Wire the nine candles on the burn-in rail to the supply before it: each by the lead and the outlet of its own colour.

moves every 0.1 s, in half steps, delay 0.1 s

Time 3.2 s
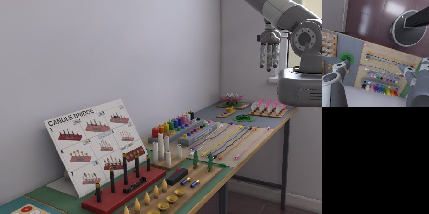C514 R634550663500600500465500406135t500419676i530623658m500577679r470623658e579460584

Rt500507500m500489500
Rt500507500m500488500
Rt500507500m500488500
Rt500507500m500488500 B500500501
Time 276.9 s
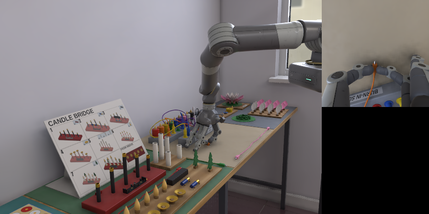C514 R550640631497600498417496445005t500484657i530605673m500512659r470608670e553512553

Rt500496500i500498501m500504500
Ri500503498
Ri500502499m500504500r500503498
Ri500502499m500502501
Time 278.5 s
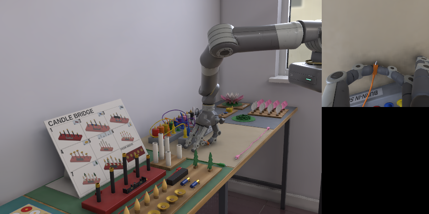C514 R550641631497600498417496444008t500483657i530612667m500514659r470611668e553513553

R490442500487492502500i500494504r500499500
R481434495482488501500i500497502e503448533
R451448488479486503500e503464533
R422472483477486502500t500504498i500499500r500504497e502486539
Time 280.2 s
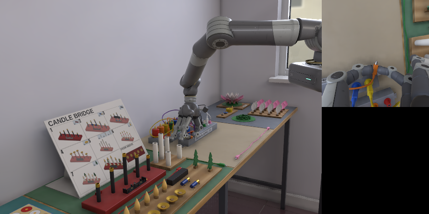C514 R529631627497596473428479434008t500483657i530601674m500514660r470602674e553506568

R500526502490498490500
R500524502490498490500
R502522500491498492500
R502520500493498495500
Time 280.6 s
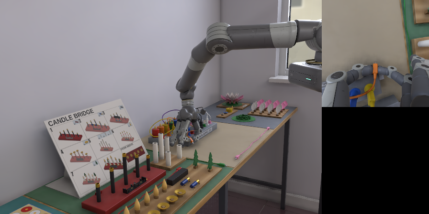C514 R529636627504594466428479434007t500483657i530601674m500514659r470602674e554511575

R500510500496498497500
hold
hold
hold
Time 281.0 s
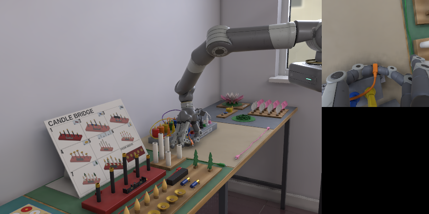C514 R529638626506593464428479434007t500483657i530601674m500514659r470602674e554514578

Rt500509496i500502498m500485492r500509494
R500498500t500516491i500503498m500476484
R502486498500500498500t500519488i500501499m500470479r500508495
R505466495503500494500t500519488i500496502r500505497
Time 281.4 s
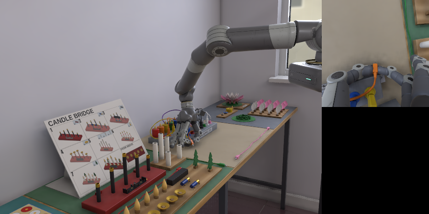C514 R529637626506593464428479434006t500484657i530603673m500513659r470605672e554514578

R506440491516500487500m500470479r500503498
R506418489532500477500i500495502e490462393
R504406490547498472500t500519488i500496502
R503404496556496471500
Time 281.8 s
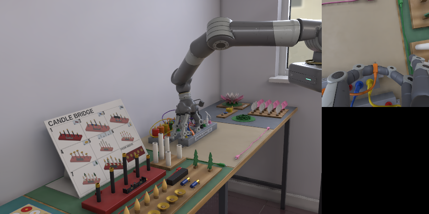C514 R531623625517596480426499432005t500485657i530598675m500513659r470608670e553507565

R499402506549486484500i500497501r500499501
R500408512535472498500
R503418519516460511500
R502430523502452523500e517450462
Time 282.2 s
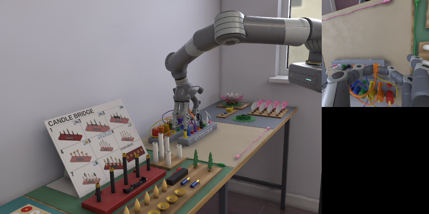C514 R531602628524596514438526426005t500485657i530594676m500513659r470607671e556502537

R503440529493452527500
R508450536489452527500e507442519
R509462542487452526500e501452543
R515480553485452528500e495460578
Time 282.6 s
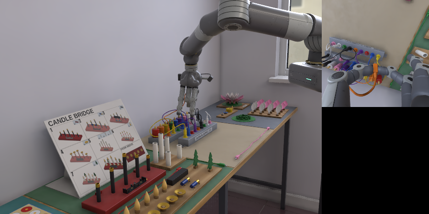C514 R532590634498599513465511407005t500485657i530594676m500513659r470606672e558489535

R522496563481450527500
R524508573483446526500
R525510579487442526500
R527512578491440527500
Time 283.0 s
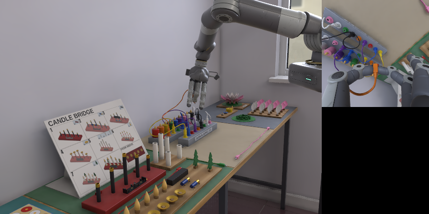C514 R536589649477597495503496400005t500485657i530594676m500513659r470606672e557482558

R528516576491440527500e519518641
R523532565492448521500
R519552554493460517500
R511576532496476511500
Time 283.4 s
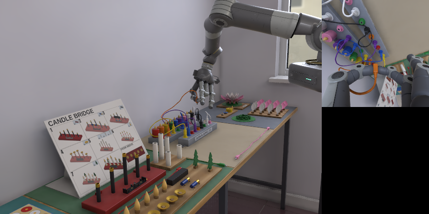C514 R541595664466591477545494411005t500485657i530594676m500513659r470606672e561486588

R506596513
R500596500
R500582498e495562507
R502558500
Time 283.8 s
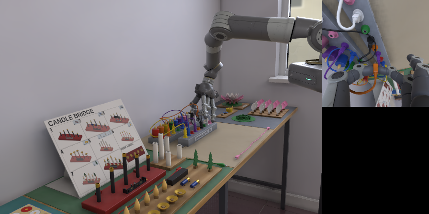C514 R542615667465590473552494415005t500485657i530594676m500513659r470606672e563500601

R502538498
R498520498
hold
hold
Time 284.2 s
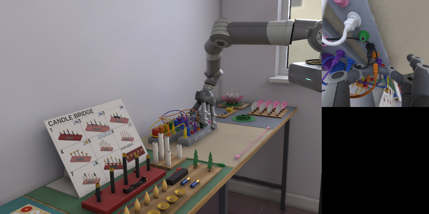C514 R542622667465590473551495414005t500485657i530594676m500513659r470606672e563507602

hold
hold
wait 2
R500506502503500496500
R501512504505500493500
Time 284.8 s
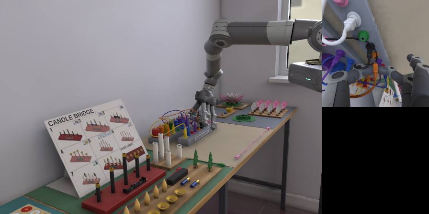C514 R542622667465590474551495414005t500485657i530594676m500513659r470606672e563507602

R505514493
R509512481
R515506474502500500500
R517500472
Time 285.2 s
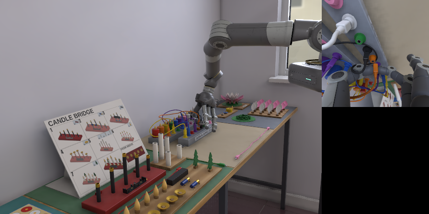C514 R544625664468591476551495414005t500485657i530594676m500513659r470606672e561509599

R512498478
hold
R494498511
R485494526
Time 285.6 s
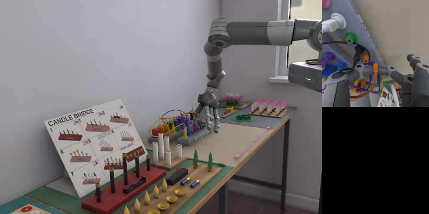C514 R545625661467592476551496414005t500485657i530594676m500513659r470606672e560507595

R485492528
R488490522
R494492513
hold
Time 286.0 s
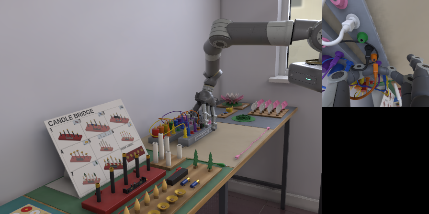C514 R542623666468592476551496414005t500485657i530594676m500513659r470606672e561507599

R500500500
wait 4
R500502500
R498504500498500502500
R498506500
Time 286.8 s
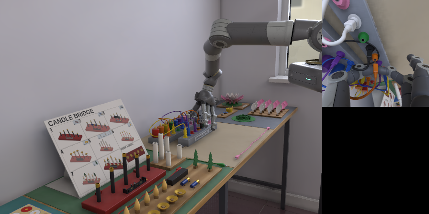C514 R542623667467591476551496414005t500485657i530594676m500513659r470606672e561507599

R500508500
R500510500
R500510500
R500510500
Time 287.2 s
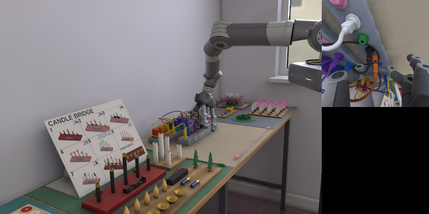C514 R542625667467591475551495414005t500485657i530594676m500513659r470606672e562509601

R500510500
R500512500
R500514500
R500514500
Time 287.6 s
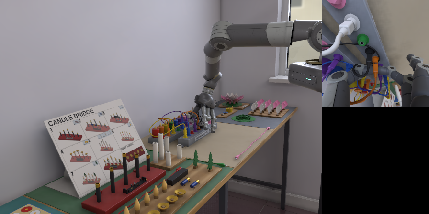C514 R542627667467591475551495414005t500485657i530594676m500514659r470606672e562510601

R500516500500500500500
R500518500
R500518500
R502518500
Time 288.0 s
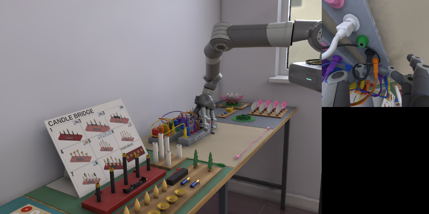C514 R542628667467591476551496414006t500485656i530594676m500514659r470606672e562511601

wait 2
R500510500t500517490i500503499m500471481r500504497
R500502500t500507496i500514493m500484491r500510493
R500500500t500497500i500519489m500500499r500517487
Rt500493502i500521487m500506501
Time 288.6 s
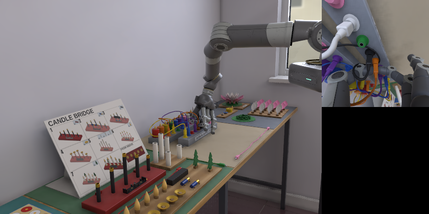C514 R542628667467591476551496414006t500485657i530598675m500514659r470607671e562511601

R500502500t500492502i500518487m500507501r500510492
Rt500493502i500512491m500507501r500505496
Rt500494501i500508494m500503500r500504496
Rr500503497
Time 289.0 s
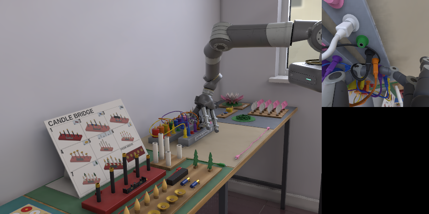C514 R542628667467591476551496414018t500478658i530621660m500520660r470622660e562511601

Rt500497500m500499500r500503497
Rr500504496
Rt500499500
R500496500t500501500
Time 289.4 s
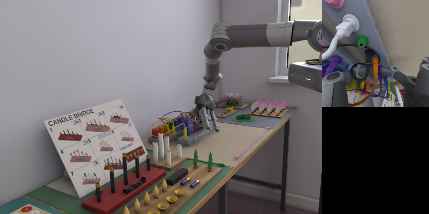C514 R542628667467591476551495414023t500475658i530623658m500521660r470622660e562511601

R502482502i500502498r500503497e497496493
R506464503502500500500e496478489
R509440506506500501500t500502500e493456479
R511422508515500505500r500503497e488448463
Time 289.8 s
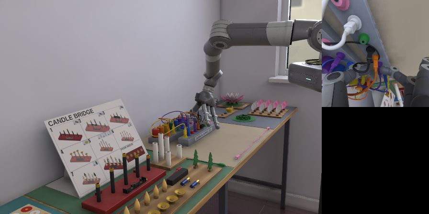C514 R543623667466591477551497414022t500476658i530623659m500520660r470621660e562508600

R509424506535500508500
R504432501553502513500
R500434498562504515500r500503497
R504432501566508515500e476500352
